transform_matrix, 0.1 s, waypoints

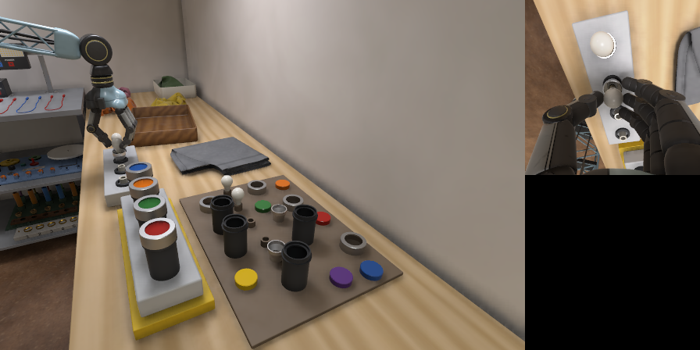R 734 23 921, 0 0 -100, 32 -95 0, 31, tips 0 -27 176, 30 24 177, 0 27 179, -30 24 177. Camera -123 -554 1279, 88 9 -46, 11 -99 2
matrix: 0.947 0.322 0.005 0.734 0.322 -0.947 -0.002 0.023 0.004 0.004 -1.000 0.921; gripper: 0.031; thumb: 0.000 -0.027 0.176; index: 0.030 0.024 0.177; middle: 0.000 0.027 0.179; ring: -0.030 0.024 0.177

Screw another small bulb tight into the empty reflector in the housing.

matrix: 0.947 0.322 0.005 0.734 0.322 -0.947 -0.002 0.023 0.004 0.004 -1.000 0.913; gripper: 0.015; thumb: 0.000 -0.024 0.175; middle: 0.000 0.022 0.177
